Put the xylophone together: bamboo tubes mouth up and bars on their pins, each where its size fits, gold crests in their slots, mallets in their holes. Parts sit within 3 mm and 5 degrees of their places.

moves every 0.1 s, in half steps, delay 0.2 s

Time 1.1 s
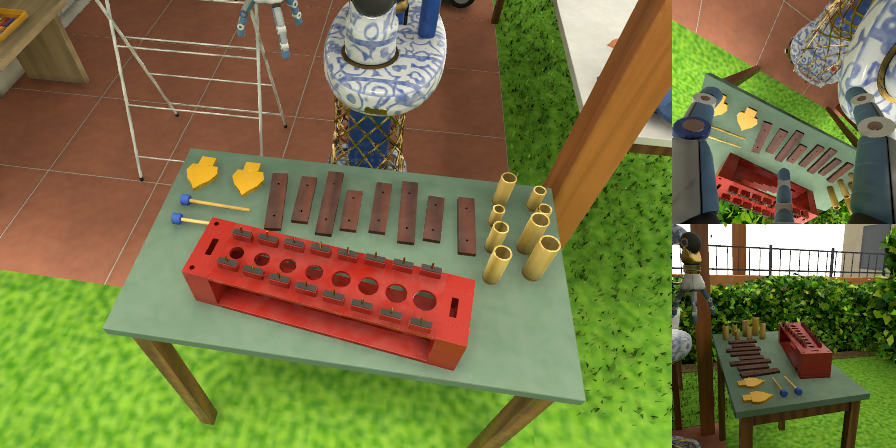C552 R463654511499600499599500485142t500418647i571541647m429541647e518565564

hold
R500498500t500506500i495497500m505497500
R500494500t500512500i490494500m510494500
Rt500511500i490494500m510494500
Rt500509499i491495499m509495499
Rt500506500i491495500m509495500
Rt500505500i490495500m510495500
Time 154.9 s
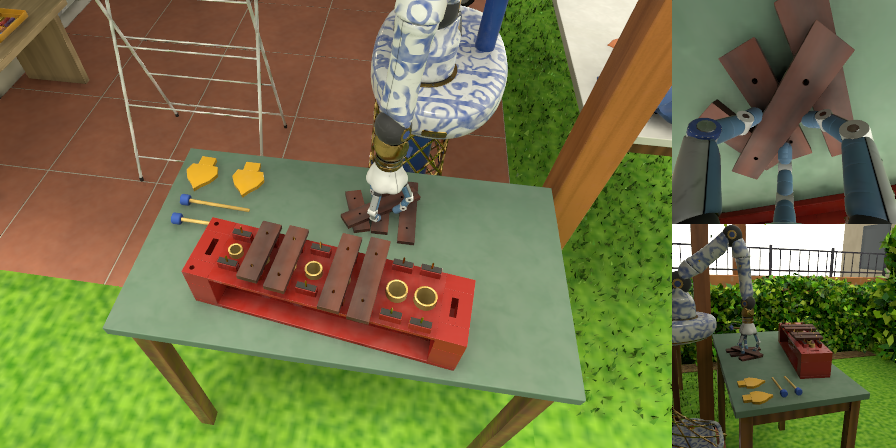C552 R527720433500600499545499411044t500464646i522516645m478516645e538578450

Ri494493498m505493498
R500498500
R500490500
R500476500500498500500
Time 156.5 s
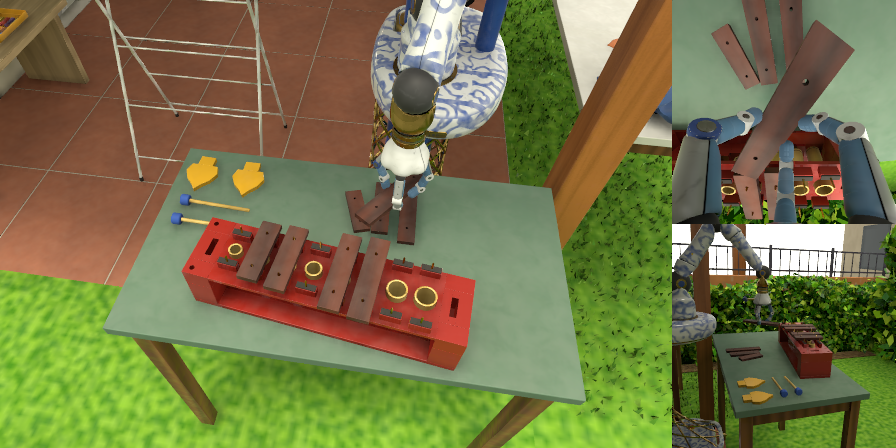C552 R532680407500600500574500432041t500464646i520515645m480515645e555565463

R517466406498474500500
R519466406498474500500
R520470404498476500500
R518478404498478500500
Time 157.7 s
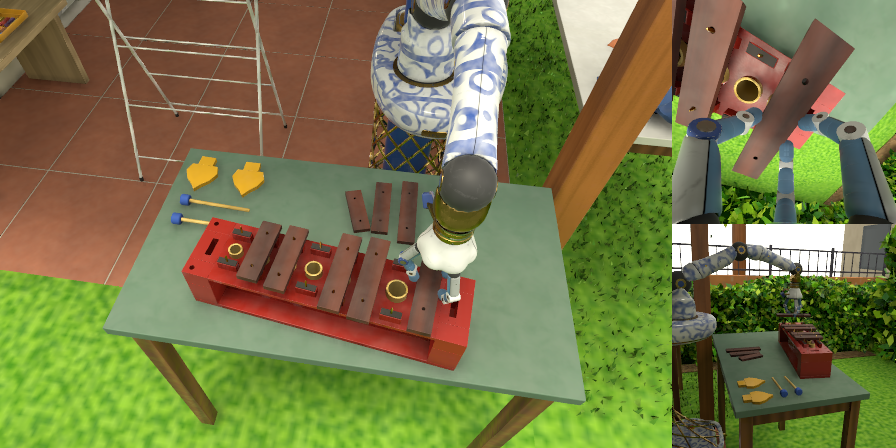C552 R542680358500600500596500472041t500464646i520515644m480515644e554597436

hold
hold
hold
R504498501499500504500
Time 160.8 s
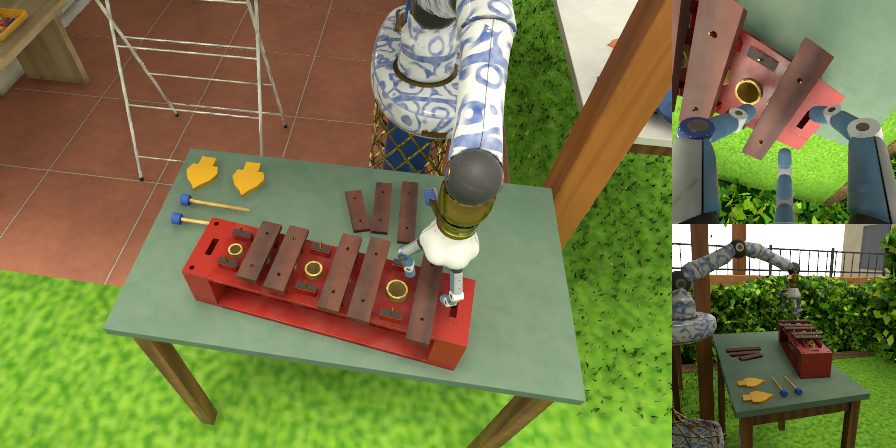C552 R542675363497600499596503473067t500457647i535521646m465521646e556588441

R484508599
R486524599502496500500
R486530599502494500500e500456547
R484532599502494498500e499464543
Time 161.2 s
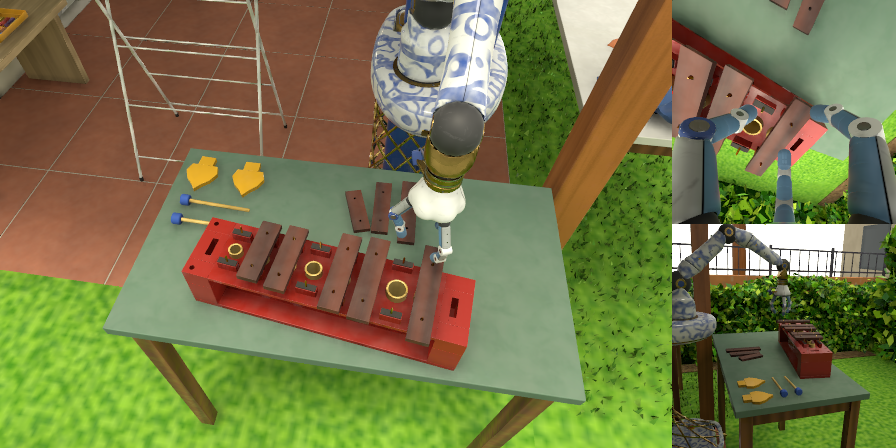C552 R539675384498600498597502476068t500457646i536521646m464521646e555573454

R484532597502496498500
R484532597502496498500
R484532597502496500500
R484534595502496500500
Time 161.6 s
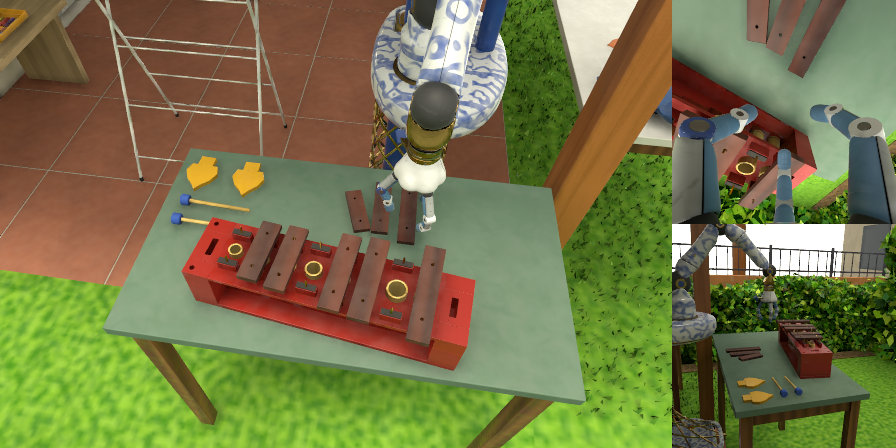C552 R535683406499600499598501480068t500457646i536521646m464521646e554565463

R486538595502496498500
R485546591502496498500
R487554585502496500500
R489566573500496500500
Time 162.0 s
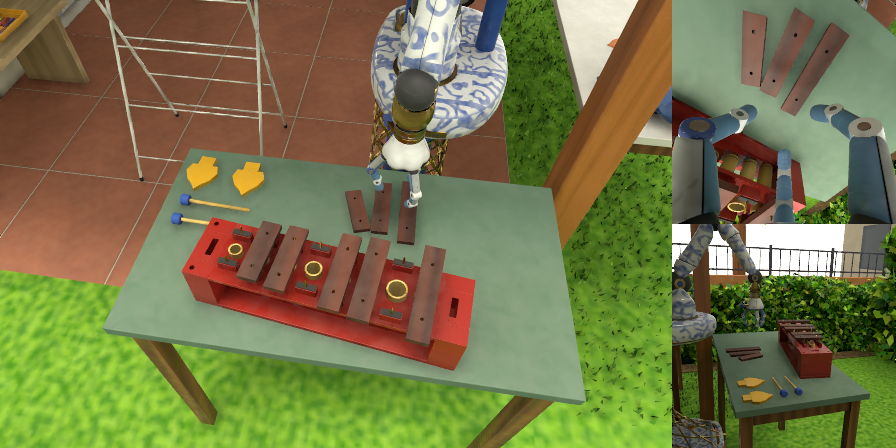C552 R532692426499600499599500483068t500457646i536521646m464521646e550562469

R492576560
R494576540502498498500
R498568522
R498550510500498500500
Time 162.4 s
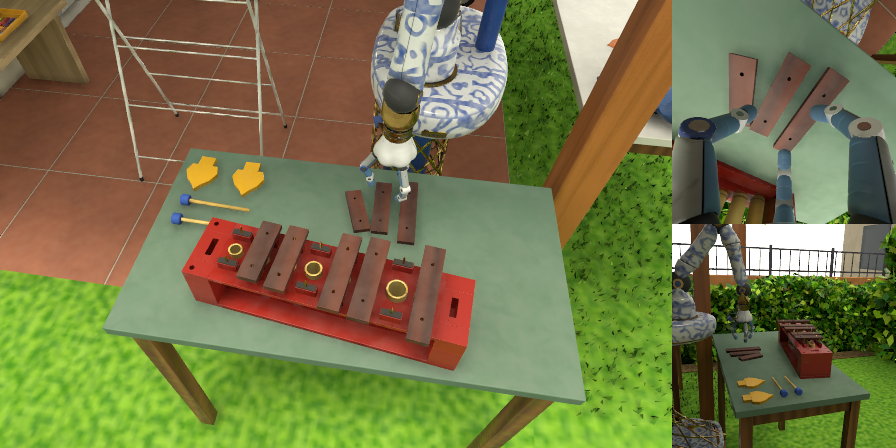C552 R530708440500600500599500486068t500457646i536521646m464521646e541568461

R499530504
R500512500
hold
hold
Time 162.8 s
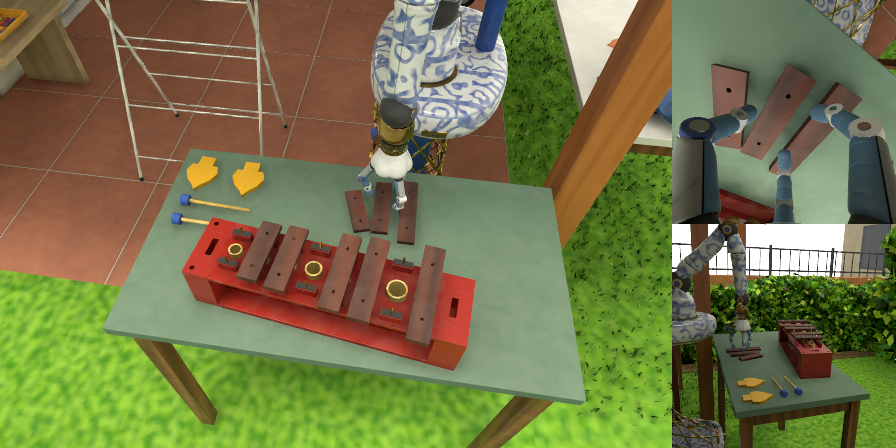C552 R530716441500600500599500487068t500457646i536521646m464521646e537573456

hold
hold
R500506500t500501500i499500500m501499500
R500514500t500505499i494497499m505496499
R500524500t500502500i498499500m501499500
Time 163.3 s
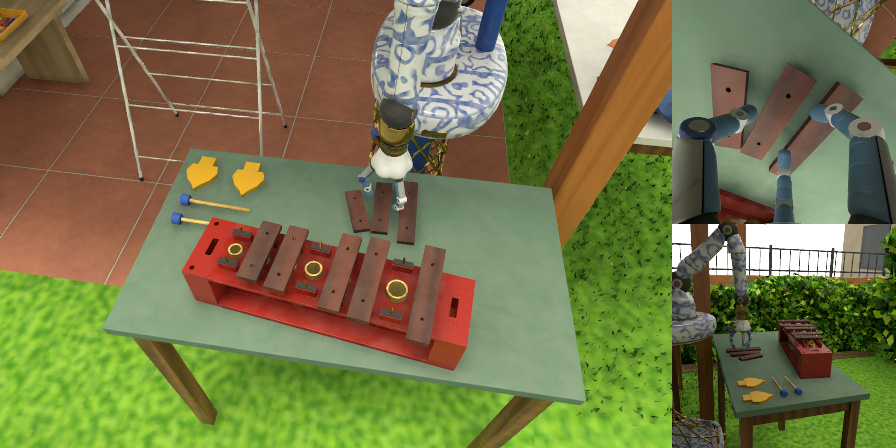C552 R530716441500600500599500487068t500458646i536521646m464521646e537574455

R500530500t500502500i497498500m502498500
R500526500i501501501m499501501
R500518500
hold
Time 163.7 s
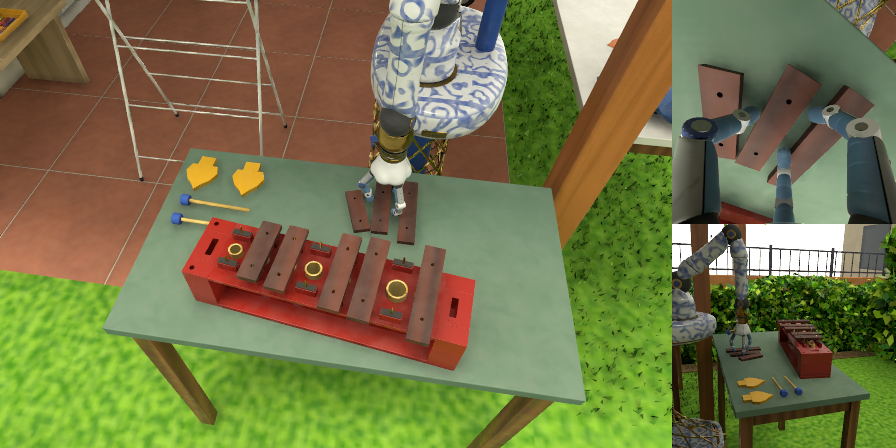C552 R530722441500600500599500487062t500461646i533519646m466519646e534579451

R500502500
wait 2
Rt500505500i496497500m505497500
Rt500510500m508495500
Rt500504500m504498500
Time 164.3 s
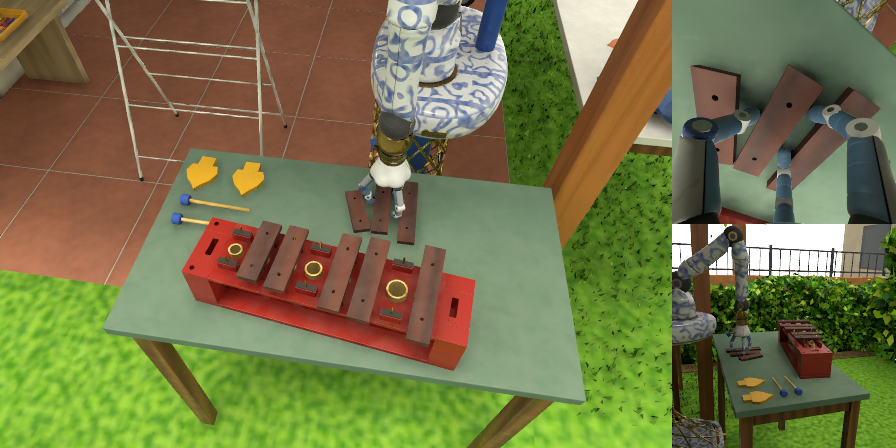C552 R530723441500600500599500487063t500461646i534520647m466520646e533580451

Rt500499500i495497500m501500500
Rm499500500
Ri495497500
R498502500i495497500
Rt500502500i497498499m503498500
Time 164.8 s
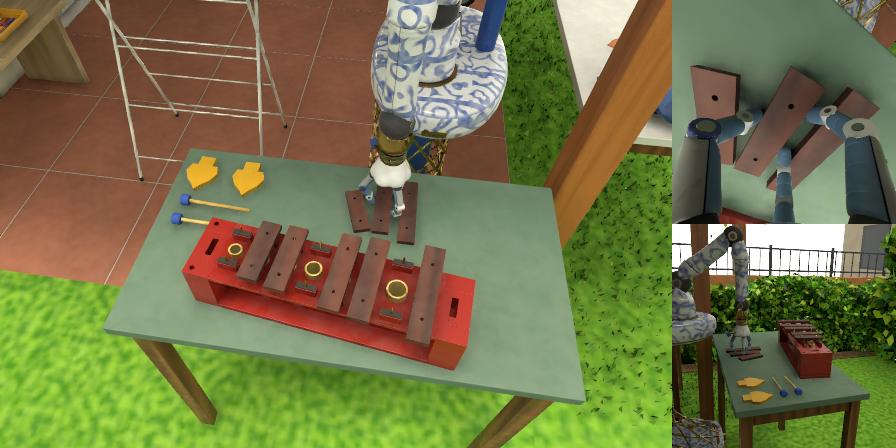C552 R530723441500600500599500487056t500463647i530518647m469518647e534580451

Rt500507498i492495497m508495498
Rt500510497i488493495m513492496
Rt500511497i489493496
Rt500512497i493493497m508493497
Rt500511498i497492499m503493499
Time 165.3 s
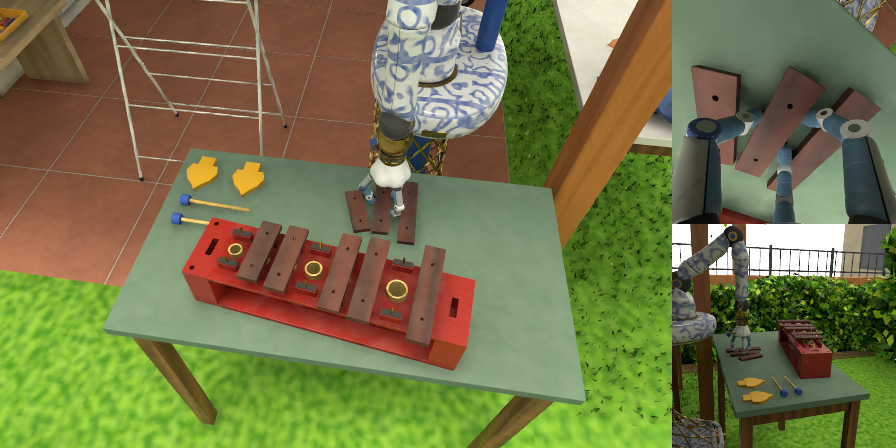C552 R530723441500600500599500487046t500465646i523516645m475516645e533580451

Ri499492499m501493499
Ri500491499m501492499
R500494500
R500484500
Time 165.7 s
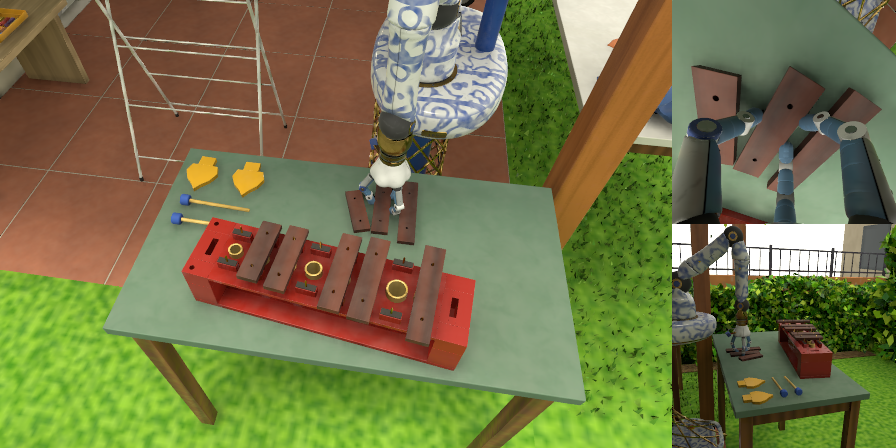C552 R530723441500600500599500487043t500465647i521516645m478516645e534580450

R498462498i500492499m500492499
R497436495500502500500
R490416488t500513496i501492499m499492499
R483406474500502500500e546440563
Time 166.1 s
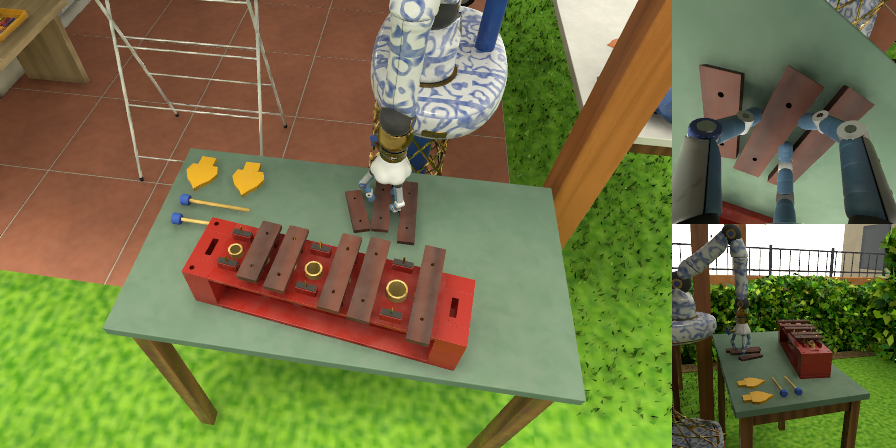C552 R529717440500600500599500486043t500464647i522514645m478515645e537573457

R476406458500504500500m498492499
R469410444500504500500
R460420435502504500500
R454432425502506500500
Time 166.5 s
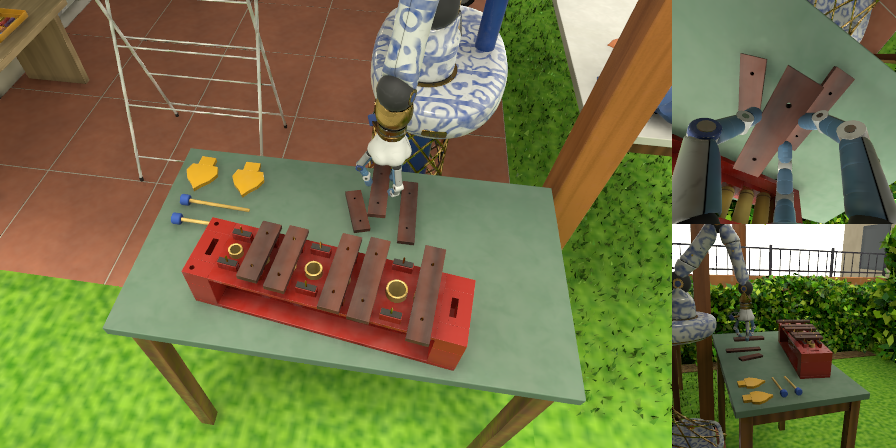C552 R525696433500600499599500484043t500463647i522514645m477514645e545562469

R452440418500506500500
R448448414500504500500
R447454411500504500500
R447458411500506500500
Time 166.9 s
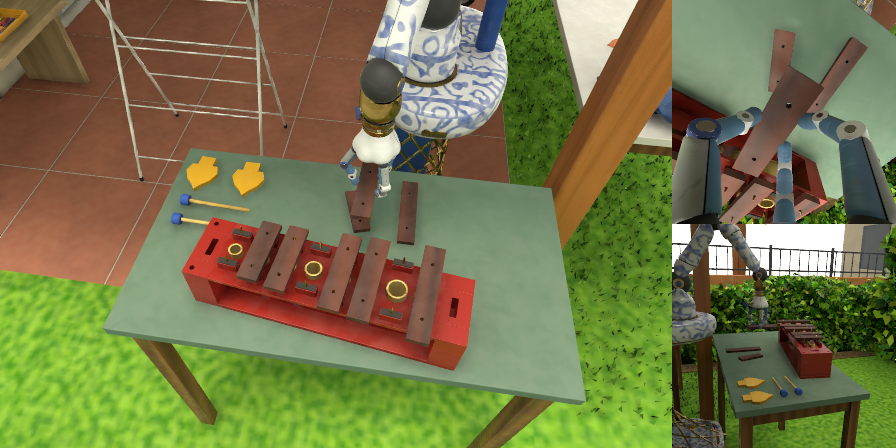C552 R515682417500600500598500480044t500463647i522514645m477514645e544563467

R447462411498506502500
R447464409498504502500
R445474409498504500500
R445492409498504500500
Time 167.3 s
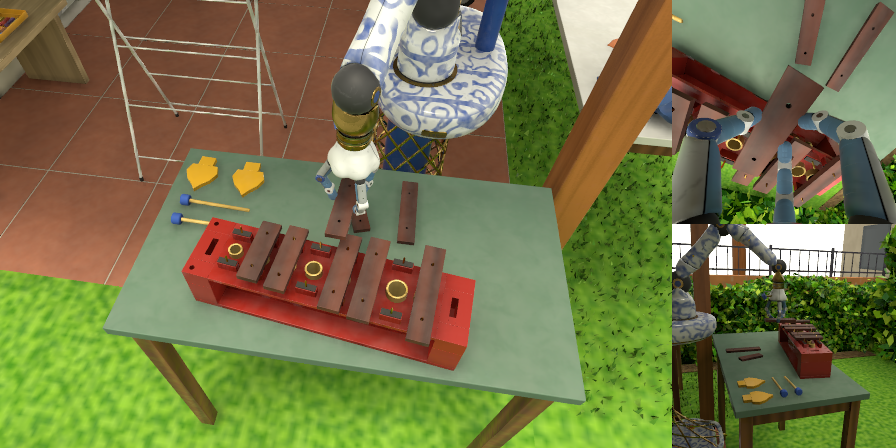C552 R503672397499600500597500476044t500463647i522514645m477514645e538571457

R451518420498504502500
R466548446498504502500e479568453
R482556470
R494544489
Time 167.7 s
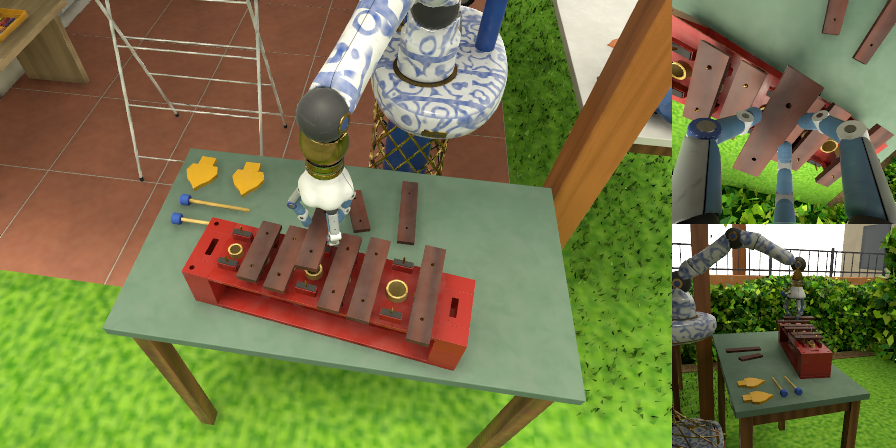C552 R493673379500600501596500473044t500463647i522514645m477514645e531587445

R498526498
hold
hold
hold
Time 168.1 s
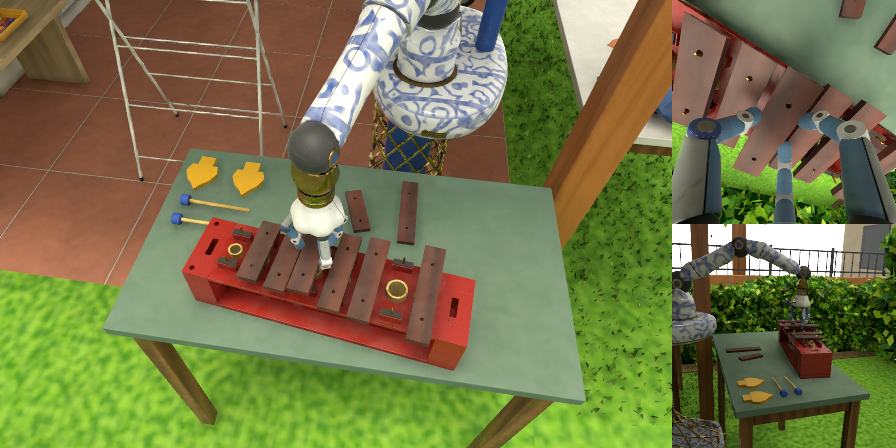C552 R491681377500600500596500473044t500463647i522514645m477514645e530591443

hold
hold
R504498501499502504500
R508498502501502506500
R506502501501500504500
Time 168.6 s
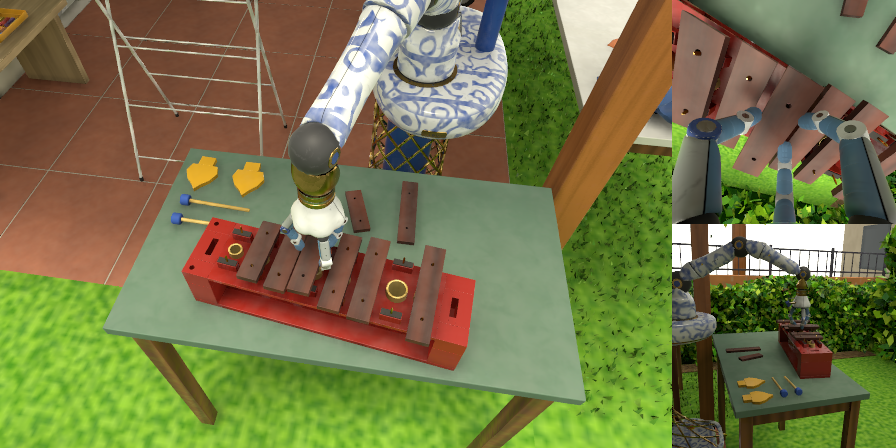C552 R491681377499600499596501472044t500463647i522514645m477514645e531590443

R500508500
R500512500
R500512500
R500508500
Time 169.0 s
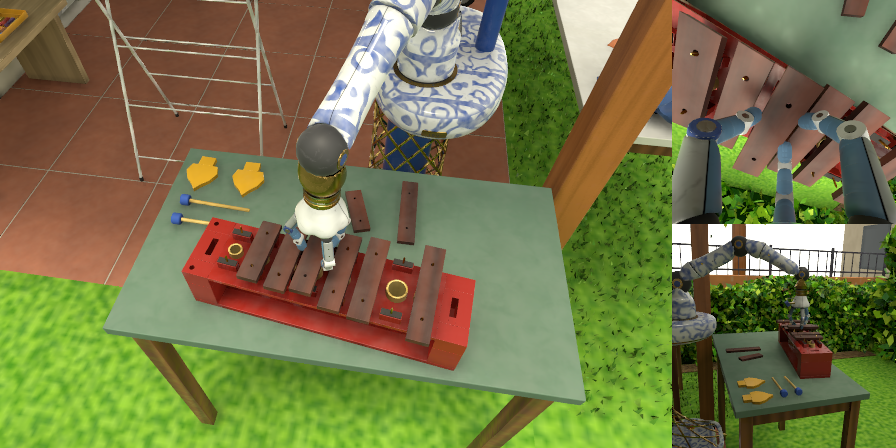C552 R492682377497600500596503472044t500463647i522514645m477514645e532591443

R500504500
R500506500
R500508500
R500506500
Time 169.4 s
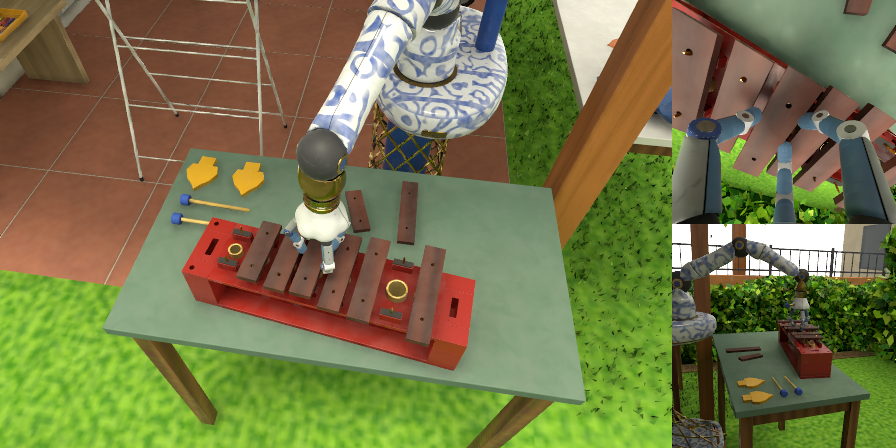C552 R492684377497600500596503472044t500463647i522514645m477514645e532591442

hold
hold
hold
hold
R500500502t500507498i500497500m499497500
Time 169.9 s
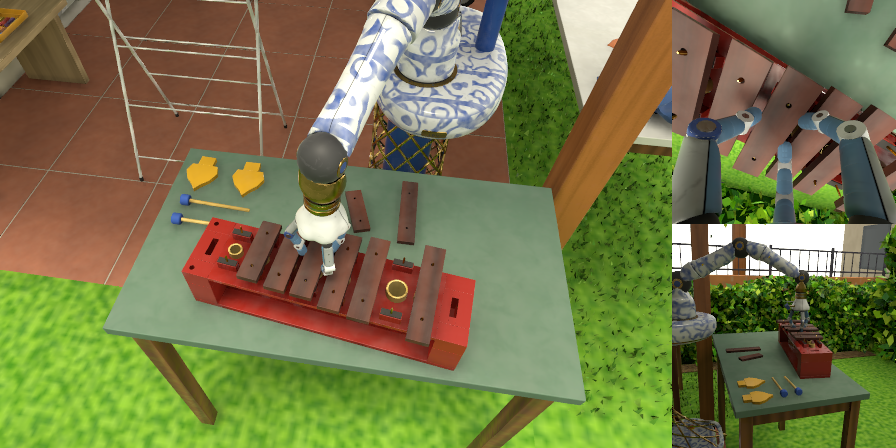C552 R492685377497600500596503472044t500463647i522514645m477514645e532592442

R500502502t500501500i499500500m501500500
R500500500t500499500i501500500m499500500
R500498500t500498500i502500500m498500500
R500496500t500498500i503501500m497501500
R500494500t500498500i504501500m497501500
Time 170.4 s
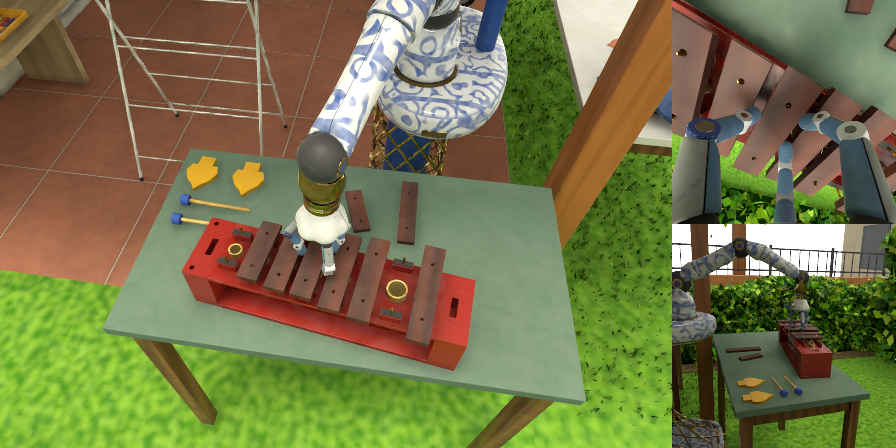C552 R492686377497600500596503472046t500461647i522515645m477515645e532592442

R500488500t500494500i511505501m490505501
R500478500t500496499i511505501m490505501
R500464500t500499499i510504501m491504501
R500456500
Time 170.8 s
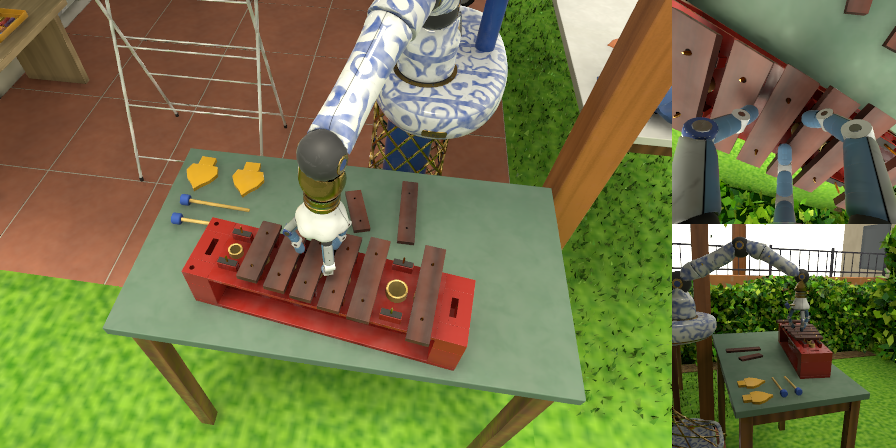C552 R492683377496600500596503472061t500456647i531519646m469519646e532591443

R500460500t500501500
R500474500
R500486500
hold
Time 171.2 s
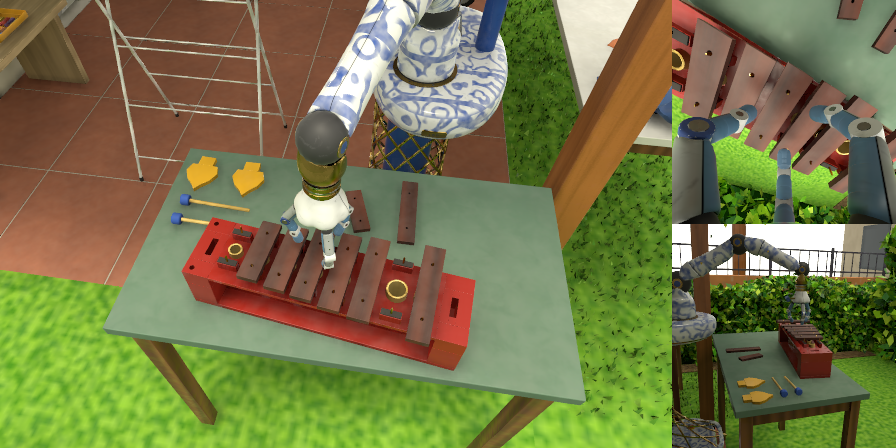C552 R492675377496600500596503472067t500457646i536521646m465521646e533588445

Rm499500500
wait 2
B500494500
B500482500
B500471500
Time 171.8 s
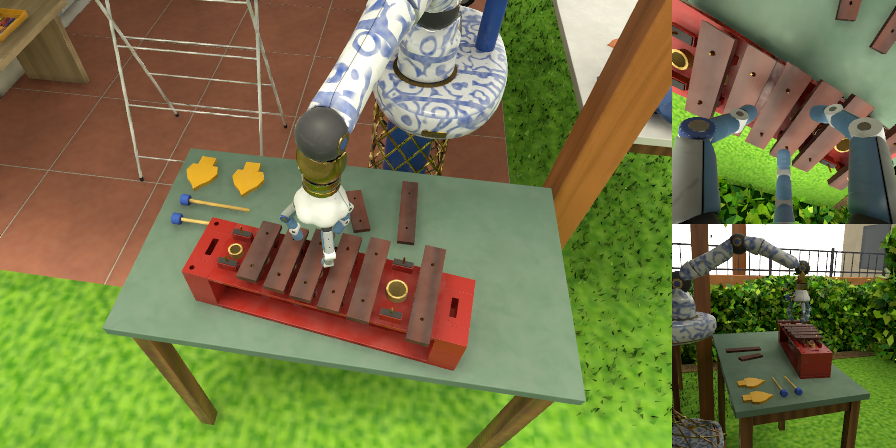C552 R492674377496600500596503472068t500457646i536521646m464521646e532588445

B500462499
B500455499
B500451500
B500451500
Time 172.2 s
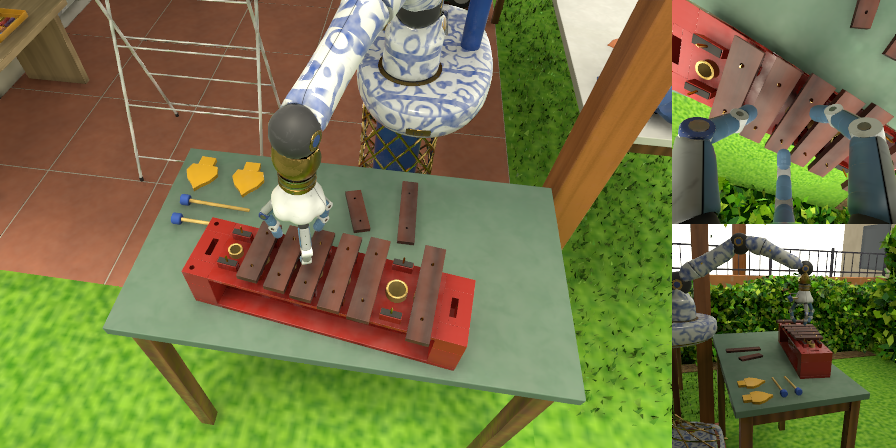C552 R478674379496600500596503472068t500457646i536521646m464521646e516588447

B499455499
B499462499
B500472500
B500484500
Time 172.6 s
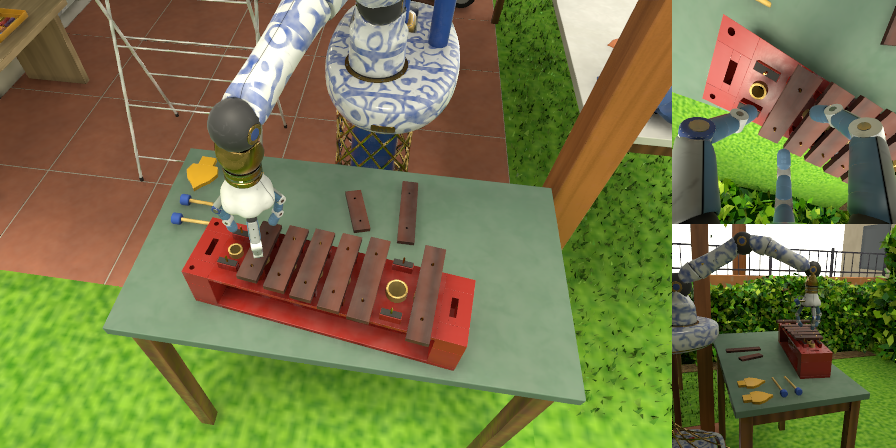C552 R457674382497600500596503472068t500457646i536521646m464521646e496588450

hold
hold
hold
hold
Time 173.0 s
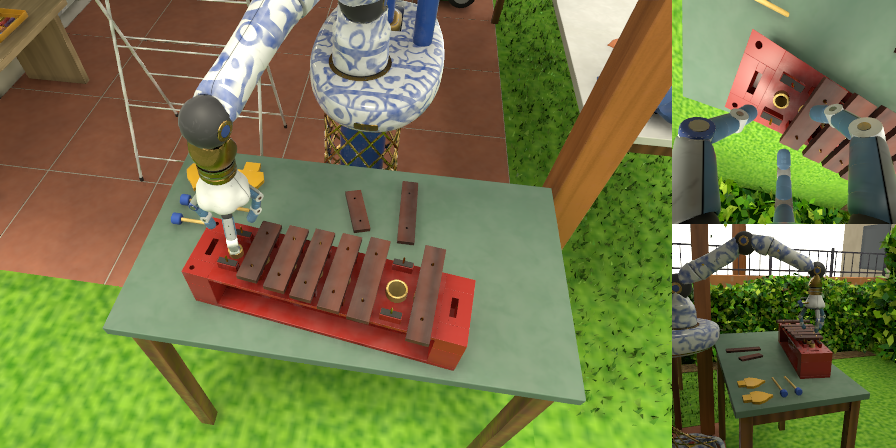C552 R452674383497600500596503472068t500457646i536521646m464521646e492588451

hold
hold
hold
hold
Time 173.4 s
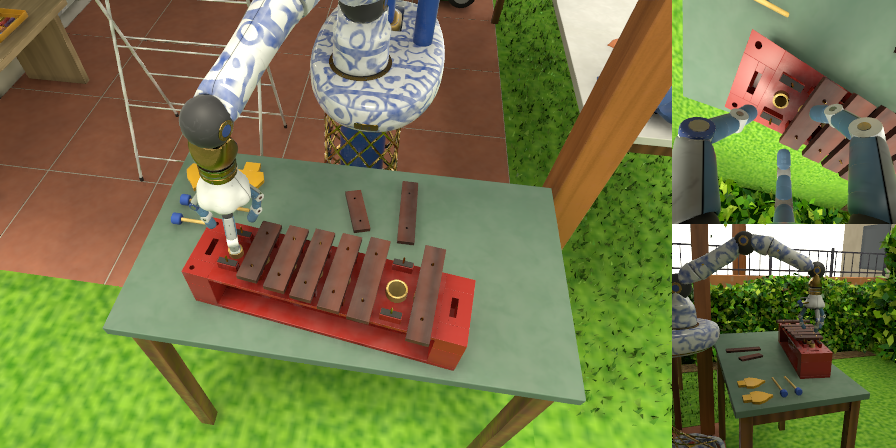C552 R452674383497600500596503472068t500457646i536521646m464521646e492588451

R502490500t500497500i504502500m497502500
R507478504
R527472516
R548476526500498500500
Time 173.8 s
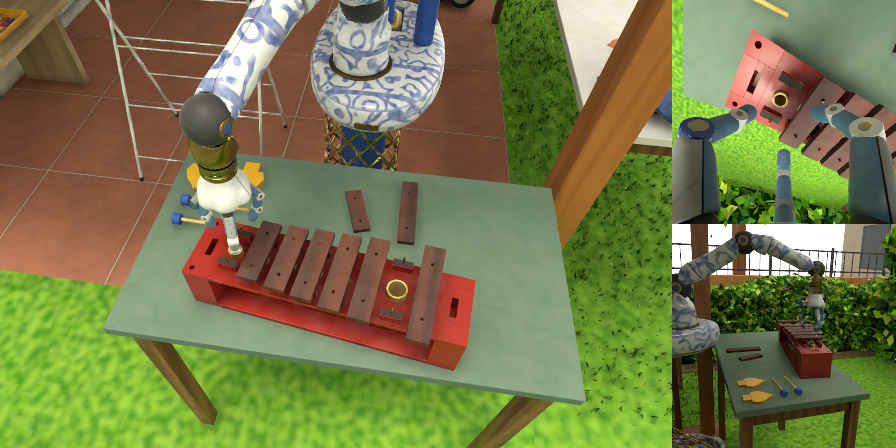C552 R452672384497600500596503472072t500455646i538522646m462522646e493586452

R570492537500496500500
R584512546
R588522549502496498500
R590526549
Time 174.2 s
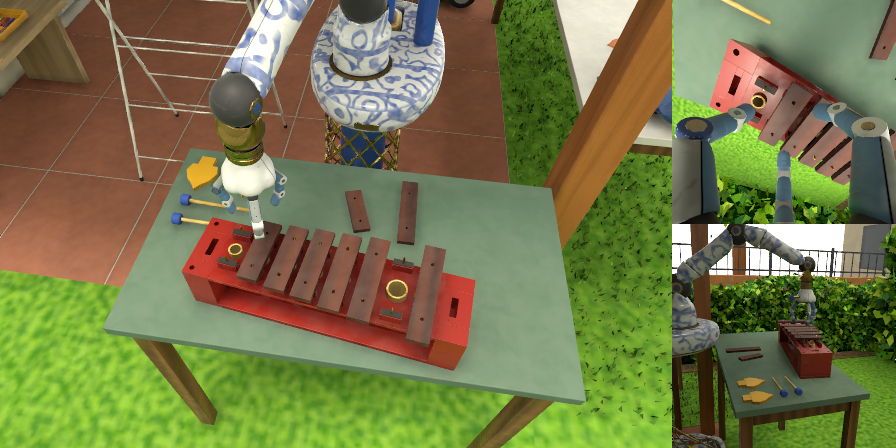C552 R467671391496600499596503473074t500455646i539523646m461522646e501575459

R590528547500496498500
R590528547500496498500
R588528549502496498500
R588528549502496498500
